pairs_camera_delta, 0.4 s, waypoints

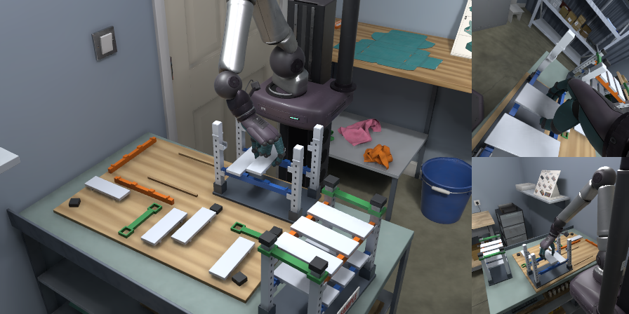R 88 2 1481, 2 84 55, 85 28 -46, 43, tips 15 17 124, 24 75 125, 6 75 125, -10 43 56, -22 42 51. Base. Camera 969, -2 -83 -55

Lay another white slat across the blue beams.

position x=+2 y=+8 z=+5 rotation rx=-0.3 ry=-0.3 rz=+0.3 grip=-15 thumb thumb_x=+1 thumb_y=+14 thumb_z=-2 index index_x=-1 index_y=-7 index_z=-1 middle middle_x=+0 middle_y=-6 middle_z=-2 ring ring_x=+0 ring_y=-1 ring_z=+0 little little_x=+0 little_y=+0 little_z=+0 | base forward=+0 left=+0 turn_left=+0.0
